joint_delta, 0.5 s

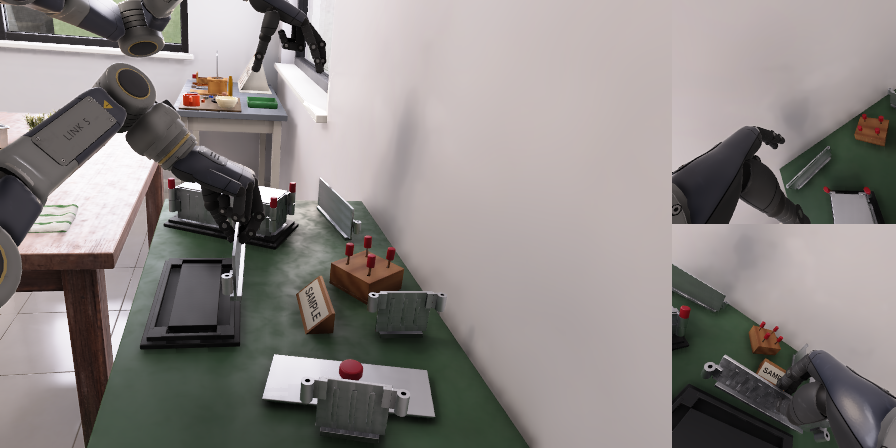R joints 41 33 -94 114 -9 -90 65, 446 -71 119, 17 -1 -99, 98 -11 17, 0, tips 14 39 124, 23 52 126, 5 53 125, -10 42 56, -22 41 51. L joints 51 75 -58 101 57 -88 35, 545 224 328, 6 -7 -100, -100 5 -6, 96, tips 15 12 123, 24 -105 124, 6 -106 125, -10 -40 67, -21 -39 60. Torso joints 678. Base. Camera 421 -765 426, 22 90 -38, 98 -20 8

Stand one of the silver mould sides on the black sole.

R620471241586412447594500t502516494i498491496m500493496r500500500l501500500 L499499499499499501499500t500500500i500500500m500500500r500499499l501501500 B500500500
